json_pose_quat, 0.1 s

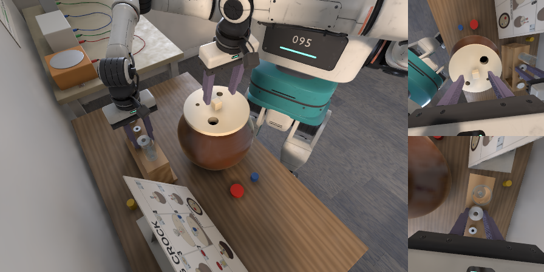R 502 -314 876, 0 0 -100, 91 -41 0, 41. L 333 -138 1020, -8 -15 -99, 88 -48 0, 72. Base. Camera 749 75 1441, -51 -33 -80, -53 85 -1
{"right": {"position": [0.502, -0.314, 0.876], "rotation": [0.002, -0.841, -0.542, 0.000], "gripper": 0.041}, "left": {"position": [0.333, -0.138, 1.020], "rotation": [0.045, 0.857, 0.507, -0.074], "gripper": 0.072}, "base": [0.000, 0.000, 0.000]}

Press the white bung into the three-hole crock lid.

{"right": {"position": [0.501, -0.313, 0.900], "rotation": [0.002, -0.840, -0.542, 0.000], "gripper": 0.031}, "left": {"position": [0.362, -0.099, 1.014], "rotation": [0.041, 0.885, 0.458, -0.076]}}
